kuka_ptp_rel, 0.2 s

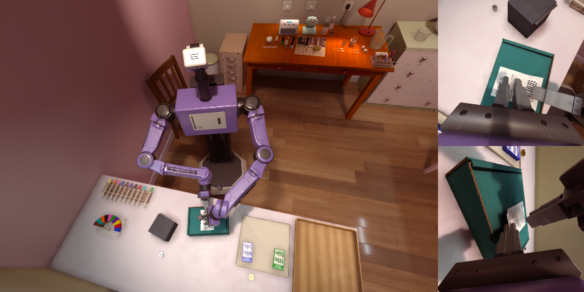R joints 68 29 78 107 -23 91 -18, 556 -46 876, 85 0 -53, 53 1 85, 0. L joints 74 13 98 60 72 71 -61, 621 -43 904, 11 -49 -86, -99 -14 -4, 13. Torso joints 776. Base. Camera 830 133 2028, -52 -7 -85, 2 100 -10

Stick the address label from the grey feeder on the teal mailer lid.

R: PTP_REL {A1 0.05, A2 -0.25, A3 0.03, A4 -0.17, A5 0.26, A6 0.51, A7 -0.07}
R: GRIP(0.4)
L: PTP_REL {A1 0.00, A2 -0.03, A3 -0.01, A4 -0.09, A5 0.04, A6 0.00, A7 -0.06}
